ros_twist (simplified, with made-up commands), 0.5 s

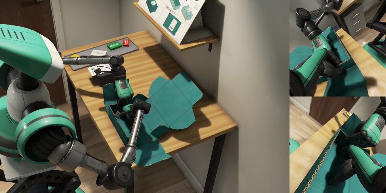R 455 26 13, 1 0 -100, 3 100 0, 72, tips 15 -13 122, 15 104 124, 6 44 74, -10 40 66, -21 39 60. L 448 110 54, -9 0 -100, 3 100 0, 0, tips 16 -38 124, 27 -49 125, 2 -51 125, -10 -43 56, -22 -42 51. Base. Camera -45 -1075 1255, 35 66 -66, 89 -45 2

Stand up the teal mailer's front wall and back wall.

right_twist: {linear: {x: -0.002, y: -0.029, z: 0.099}, angular: {x: 0.01, y: -0.01, z: 0.00}}
right_gripper: {position: 0.060}
right_thumb: {thumb_x: 0.000, thumb_y: 0.000, thumb_z: 0.000}
right_index: {index_x: 0.000, index_y: 0.000, index_z: 0.000}
right_middle: {middle_x: 0.000, middle_y: 0.000, middle_z: 0.000}
right_ring: {ring_x: 0.000, ring_y: 0.000, ring_z: 0.000}
right_little: {little_x: 0.000, little_y: 0.000, little_z: 0.000}
left_twist: {linear: {x: 0.000, y: 0.000, z: 0.000}, angular: {x: 0.00, y: 0.00, z: 0.00}}
left_gripper: {position: 0.000}
left_thumb: {thumb_x: -0.004, thumb_y: 0.000, thumb_z: 0.001}
left_index: {index_x: 0.000, index_y: -0.001, index_z: 0.001}
left_middle: {middle_x: 0.000, middle_y: 0.000, middle_z: 0.000}
left_ring: {ring_x: 0.000, ring_y: 0.000, ring_z: 0.000}
left_little: {little_x: 0.000, little_y: 0.000, little_z: 0.000}
cmd_vel: {linear: {x: 0.000, y: 0.000}, angular: {z: 0.000}}
